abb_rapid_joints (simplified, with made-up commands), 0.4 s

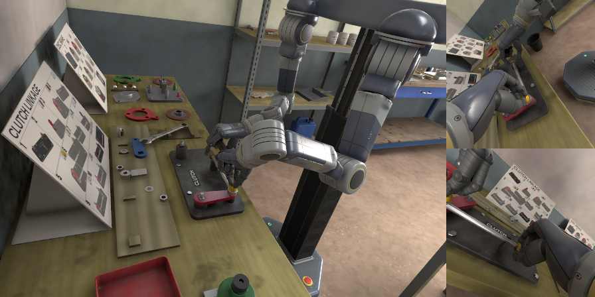R joints -13 -7 -36 99 -64 -55 69, 431 1 45, 51 0 -86, 86 -2 51, 13, tips 15 27 125, 15 67 126, 7 43 74, -10 40 66, -22 40 59. L joints 34 28 -27 87 54 -109 -81, 434 184 71, 1 -2 -100, 2 100 -2, 0, tips 15 -41 123, 24 -55 126, 6 -53 122, -10 -41 60, -22 -41 54. Torso joints 659. Base. Camera 743 694 527, -38 -77 -51, -92 36 15
T_ROB_R: MoveAbsJ [-13.3,-7.3,-35.9,99.3,-64.2,-54.7,69.1], v10, fine, tool0;
T_ROB_R: g_MoveTo 12.8;
T_ROB_R: Set_thumb [15.2,27.2,124.6];
T_ROB_R: Set_index [15.2,66.5,125.6];
T_ROB_R: Set_middle [6.5,43.3,73.9];
T_ROB_R: Set_ring [-9.6,40.4,65.9];
T_ROB_R: Set_little [-21.7,39.6,59.4];
T_ROB_L: MoveAbsJ [33.7,27.7,-27.4,86.8,54.2,-109.5,-80.5], v10, fine, tool0;
T_ROB_L: g_MoveTo 0.0;
T_ROB_L: Set_thumb [14.7,-41.1,122.7];
T_ROB_L: Set_index [24.0,-55.1,125.8];
T_ROB_L: Set_middle [5.7,-53.4,121.7];
T_ROB_L: Set_ring [-10.0,-41.2,60.0];
T_ROB_L: Set_little [-21.8,-40.7,54.0];
Set_torso [659.5];
Set_base [0.0,0.0,0.0];

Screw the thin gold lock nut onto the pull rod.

T_ROB_R: MoveAbsJ [-13.1,-6.6,-35.9,100.0,-60.9,-55.8,66.6], v10, fine, tool0;
T_ROB_R: g_MoveTo 5.4;
T_ROB_R: Set_thumb [15.3,29.4,124.0];
T_ROB_R: Set_index [16.3,56.1,125.7];
T_ROB_R: Set_middle [6.5,43.4,74.1];
T_ROB_R: Set_ring [-9.7,40.5,65.2];
T_ROB_R: Set_little [-21.6,39.6,58.9];
T_ROB_L: MoveAbsJ [33.7,27.4,-27.6,85.7,53.7,-108.8,-81.3], v20, fine, tool0;
T_ROB_L: g_MoveTo 0.3;
T_ROB_L: Set_thumb [16.1,-43.8,122.4];
T_ROB_L: Set_index [23.1,-51.0,124.3];
T_ROB_L: Set_middle [6.1,-56.2,124.6];
T_ROB_L: Set_ring [-10.1,-41.2,60.2];
T_ROB_L: Set_little [-21.4,-40.8,54.0];
Set_base [-0.1,0.1,0.0];
